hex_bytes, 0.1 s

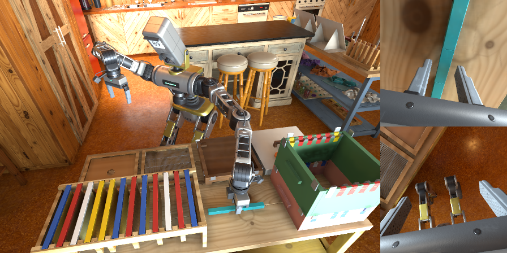R -372 530 927, 0 100 0, -85 0 53, 110. L 155 791 478, 0 100 0, 11 0 -99, 38. Base. Camera 821, -2 62 79, 100 4 0

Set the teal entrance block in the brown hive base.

8008008008008008000007FB80184F800800800A68800800800
